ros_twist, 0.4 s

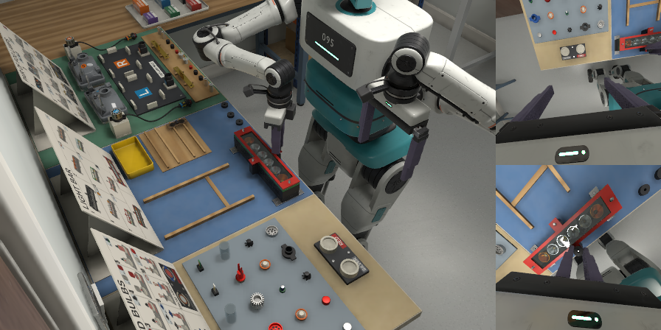R 286 -15 905, 0 0 -100, -75 -66 0, 22. L 241 339 1142, 0 0 -100, 0 -100 0, 128. Base. Camera 876 857 1908, -34 -61 -72, -86 51 -2

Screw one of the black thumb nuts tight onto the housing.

right_twist: {linear: {x: 0.000, y: 0.000, z: 0.000}, angular: {x: -0.01, y: 0.01, z: 0.08}}
right_gripper: {position: 0.037}
left_twist: {linear: {x: 0.000, y: 0.000, z: 0.000}, angular: {x: 0.00, y: 0.00, z: 0.00}}
left_gripper: {position: 0.128}
cmd_vel: {linear: {x: 0.000, y: 0.000}, angular: {z: 0.000}}
